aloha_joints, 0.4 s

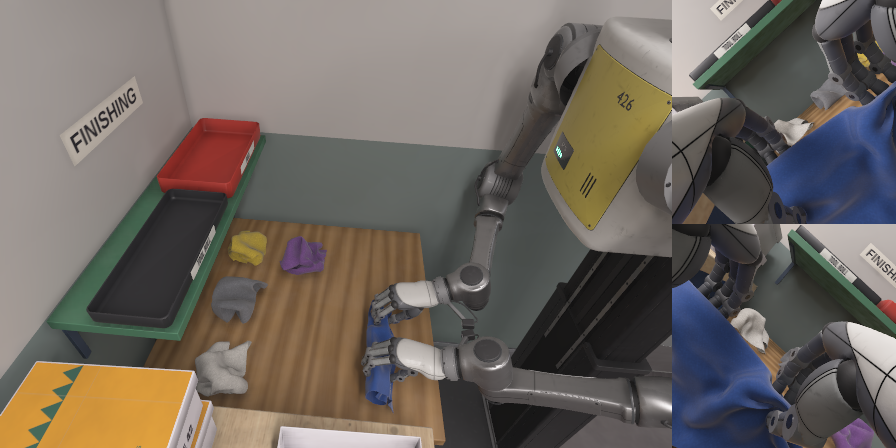R joints 1 18 -75 89 -66 -63 94, 390 11 84, 50 0 -87, 85 17 49, 14, tips 16 35 134, 25 67 135, 7 63 134, -12 60 131. L joints -30 7 -23 96 -94 -10 89, 395 141 87, 51 0 -86, -85 17 -50, 50, tips 13 -17 134, 25 -84 136, 6 -83 135, -11 -81 131. Torso joints 937. Base. Camera 495 572 885, 3 -75 -66, -100 -8 4
[-0.519, 0.131, -0.401, 1.683, -1.633, -0.166, 1.560, 0.49, 0.013, -0.017, 0.134, 0.025, -0.084, 0.136, 0.006, -0.083, 0.135, -0.011, -0.081, 0.131, 0.026, 0.318, -1.315, 1.556, -1.158, -1.103, 1.640, 0.13, 0.016, 0.035, 0.134, 0.025, 0.067, 0.135, 0.007, 0.063, 0.134, -0.012, 0.060, 0.131, 0.937, 0.000, 0.000, 0.000]

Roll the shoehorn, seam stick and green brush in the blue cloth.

[-0.489, 0.233, -0.481, 1.643, -1.749, -0.259, 1.776, 0.34, 0.014, -0.030, 0.132, 0.024, -0.076, 0.135, 0.006, -0.079, 0.135, -0.011, -0.080, 0.131, 0.009, 0.312, -1.330, 1.511, -1.198, -1.099, 1.690, 0.00, 0.016, 0.042, 0.132, 0.025, 0.063, 0.134, 0.007, 0.063, 0.134, -0.012, 0.060, 0.131, 0.937, 0.000, 0.000, 0.000]
